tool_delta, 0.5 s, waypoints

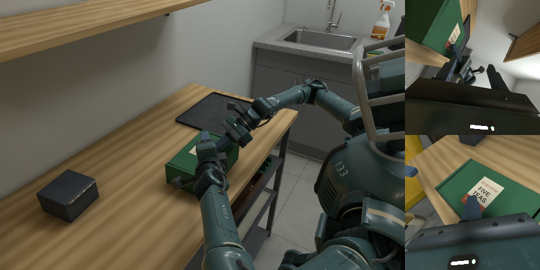R 37 585 789, -76 56 -34, -41 0 91, 0. L 14 490 671, -2 22 98, -18 -96 21, 70. Base. Camera 1558, 0 55 83, 100 0 0

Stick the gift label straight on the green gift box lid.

R517521441498499502537 L502537478500500500500 B500500500
